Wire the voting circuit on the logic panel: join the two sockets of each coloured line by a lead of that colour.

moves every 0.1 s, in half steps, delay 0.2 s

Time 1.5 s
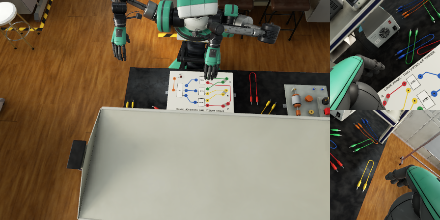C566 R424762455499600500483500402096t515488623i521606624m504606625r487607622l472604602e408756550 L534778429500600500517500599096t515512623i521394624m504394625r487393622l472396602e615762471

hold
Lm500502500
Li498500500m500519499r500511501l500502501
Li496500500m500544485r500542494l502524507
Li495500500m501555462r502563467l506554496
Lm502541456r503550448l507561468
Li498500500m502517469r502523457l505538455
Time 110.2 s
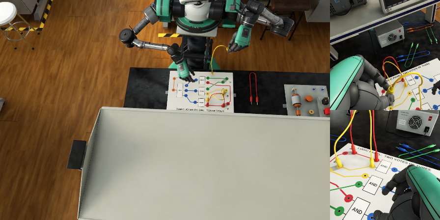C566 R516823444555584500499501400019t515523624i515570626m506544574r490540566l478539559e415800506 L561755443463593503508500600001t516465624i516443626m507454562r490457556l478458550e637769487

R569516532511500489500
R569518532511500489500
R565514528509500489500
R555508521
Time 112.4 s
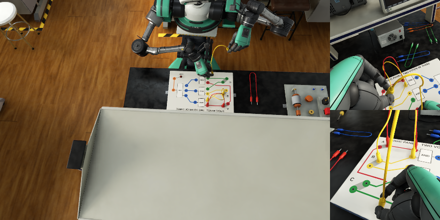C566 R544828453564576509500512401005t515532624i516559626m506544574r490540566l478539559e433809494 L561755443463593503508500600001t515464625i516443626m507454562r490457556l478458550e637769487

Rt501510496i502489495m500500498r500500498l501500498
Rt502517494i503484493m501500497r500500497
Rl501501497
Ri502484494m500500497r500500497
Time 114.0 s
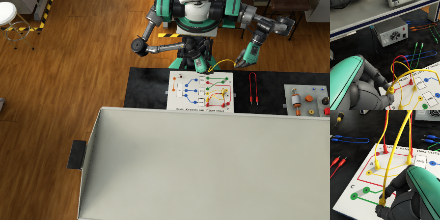C566 R543821452566575504494511401002t515534624i516555625m506545563r490541557l478541552e433806492 L572769425458591507513499599001t515464625i516443626m507454562r490457556l478458550e643777494

R485502480495526496500 L542578437505528532500t503478491i504523490
R484502482494524498500e503504500 L529586457505528532500t503476490i504524489
R484500482492524497500e506502499 L513598480506526531500
R485500480492526497500e507506501 L491602521504520524500i502524489
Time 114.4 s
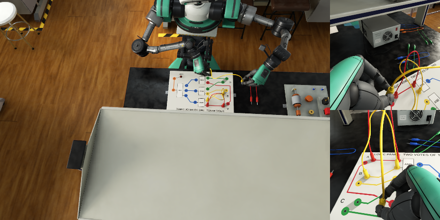C566 R540821447567573489477507403002t515534624i516556625m507545563r490543556l478542551e433808493 L582785410444580520532499595000t515464624i516443626m507454563r490457556l478458550e643782495

R486500482494526495500t501511497i502489496e511510499 L469600555503512515500
R485500483494526495500t501506498i501493498 L460588570501506508500t506477491
R484502485495526496500 L460576567501504506500t506480492i502521491
R485500483494522498500t501507498 L463564550t506478491i503523490
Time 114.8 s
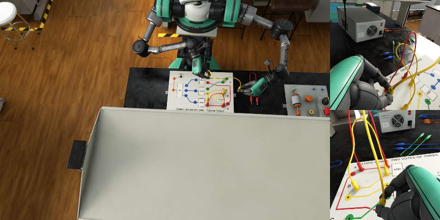C566 R537821442566570474460503408002t515534624i516556625m507545563r490543556l478542551e435809492 L580806413435568533546502589000t513463624i517443626m507454563r490457556l478458550e645787498

R488500483494520498500m500499501r500500501 L468560534t504484495i499517494m500500499
R491502488497516498500 L474550520t505490497i496513495
R495502493498510499500 L480538512i500513496
R498500496 L489520507i502511496
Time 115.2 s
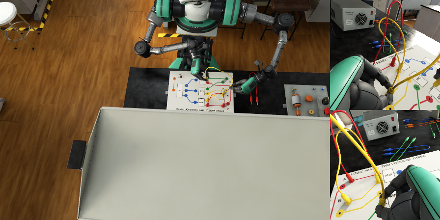C566 R534821438562567460446501416003t515533624i516556626m507545563r490543556l478542551e437812492 L572820424434567534548503588000t514463624i518443626m507454563r490457556l478458550e648786505

Lt501488496
hold
hold
hold
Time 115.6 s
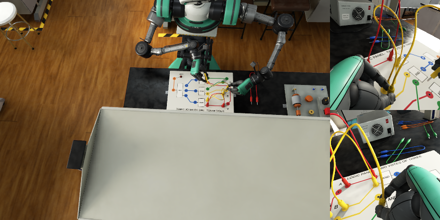C566 R533821437561567457442500419002t515533624i516556626m507544564r490543557l478542551e438812492 L569826426434567534548503588001t518464625i516443626m507454562r490457556l478458550e648786505

hold
hold
L499500502t499489496i502512496
L499502502494502501500
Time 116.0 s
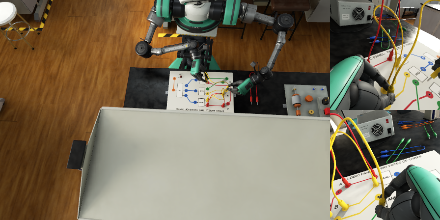C566 R533821437561567457442500419002t515533624i516556626m507544564r490543557l478542551e438812492 L569826426434567534548503588000t518464624i516442626m507454562r490457556l478458550e648786505

L500504503492502501500
L501504506486500502500
L501506506486498502500
L499504504489500501500
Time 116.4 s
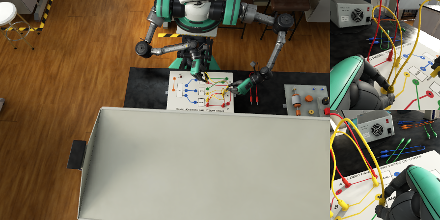C566 R533821437561567457442500419002t515533624i516556626m507544564r490543557l478542551e438812492 L569826426434567533549506587001t517464624i516442626m507454562r490457556l478458550e648786506

L499504502494500501500
L500506500
L500506500
L500506500
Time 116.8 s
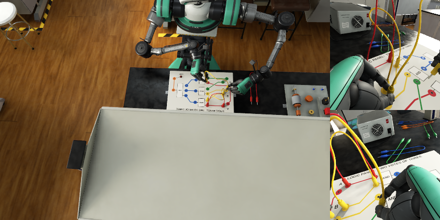C566 R533821437561567457442500419002t515533624i516556626m507544564r490543557l478542551e438812492 L569827426433569527549513586001t516464624i516442626m507454562r490457556l478458550e649785508

L500506500
L502506501
L499508502t499487496i502515495
L499510502t500485495i503517494
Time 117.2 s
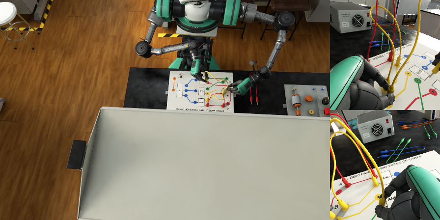C566 R533821437561567457442500419002t515533624i516556626m507544564r490543557l478542551e438812492 L569828426433569527548513586000t517464624i516442626m507454562r490457556l478458550e649785507

L500500500500500500500t500481493i504521491
Lt499481493i503522491
hold
hold
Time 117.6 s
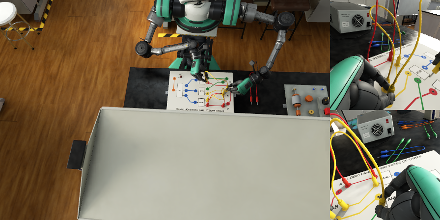C566 R533821437561567457442500419002t515533624i516556626m507544564r490543557l478542551e438812492 L569828426433569527548514586000t517463624i516443626m507454562r490457556l478458550e649785508

Lt504481493
Lt504489496i497510495
Lt505491496i498509495
Lt505493497i497507496r500500499
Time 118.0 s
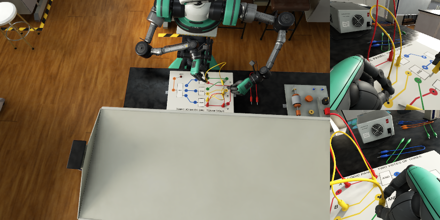C566 R533821437561567457442500419002t515533624i516556626m507544564r490543557l478542551e438812492 L569829426433569527548513586000t512452620i522456622m507454562r490457556l478458550e649785508

Rt500508498i501491497 Lt504502501i497500500m500499498r500499498l500499498
Rt500509498m500501499r500500499 Lt506508503i500493503m500500499r500499499l500500499
Lm500501502r500501502l501501502
Ri502490497 Lt505506502m500502505r500502504l501502504
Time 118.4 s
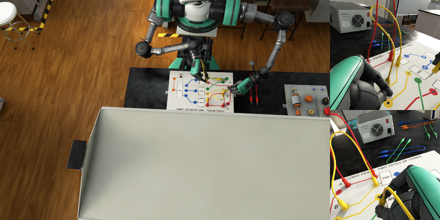C566 R533821437561567457442500418002t515533624i516556626m507544564r490543557l478542551e438812492 L569828426433569527548513586000t509452620i519456622m507454562r490457555l477458550e649785508

Rt501510497 Lm500501505r500502504
Ri502489496 Lt505506502i501494503
Rt501511497 Lt504508502i500492503m500500503r500500502l501500502
Lt504514503i499486504m499501505r500501504l500500503
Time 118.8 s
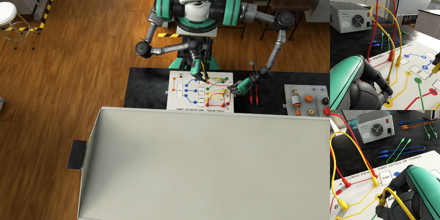C566 R533821437561567457442500419003t515533624i516556626m507545563r490543556l478542551e438812492 L569828426433569527548513586000t509455620i519455623m507456565r490458558l478459553e649785508

Lt504516502i499482502m499500506r500500504l500501504
Lt501512501i498486500m500500506r500500504l500501502
Lt501506501r500500502l500500502
Li498497500r500500502l501500502
